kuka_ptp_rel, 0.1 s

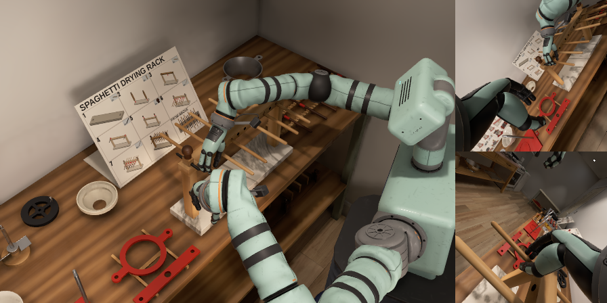R joints 92 25 -54 69 116 -77 2, 552 98 247, -1 11 -99, 20 97 10, 17, tips 13 27 105, 18 56 106, 3 56 106. L joints 79 104 -39 109 140 -89 31, 440 332 386, 0 0 -100, -87 50 0, 35, tips 12 -16 105, 18 -63 105, 4 -63 105. Torso joints 223. Base. Camera 115 905 1250, 30 -63 -72, -90 -44 1

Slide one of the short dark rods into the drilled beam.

R: GRIP(17.4)
R: SET_index({index_x 0.0, index_y -1.2, index_z 0.1})
L: GRIP(34.4)
